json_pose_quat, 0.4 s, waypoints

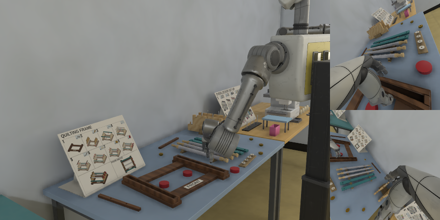R 532 -431 534, 0 0 -100, 77 64 0, 104, tips 9 -10 133, 25 112 135, 6 113 135, -11 113 131. L 424 180 92, 0 -1 -100, -79 61 0, 61, tips 12 -12 134, 26 -89 136, 7 -90 136, -11 -44 71. Base. Camera -725 1384 739, 77 -60 -22, -62 -78 -3
{"right": {"position": [0.532, -0.431, 0.534], "rotation": [0.000, -0.424, -0.906, -0.001], "gripper": 0.104, "thumb": [0.009, -0.010, 0.133], "index": [0.025, 0.112, 0.135], "middle": [0.006, 0.113, 0.135], "ring": [-0.011, 0.113, 0.131]}, "left": {"position": [0.424, 0.180, 0.092], "rotation": [0.003, 0.440, -0.898, 0.003], "gripper": 0.061, "thumb": [0.012, -0.012, 0.134], "index": [0.026, -0.089, 0.136], "middle": [0.007, -0.090, 0.136], "ring": [-0.011, -0.044, 0.071]}, "base": [0.000, 0.000, 0.000]}

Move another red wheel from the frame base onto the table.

{"right": {"middle": [0.007, 0.113, 0.135]}, "left": {"position": [0.486, 0.273, 0.079], "rotation": [-0.001, 0.532, -0.847, 0.001], "index": [0.026, -0.090, 0.136]}}
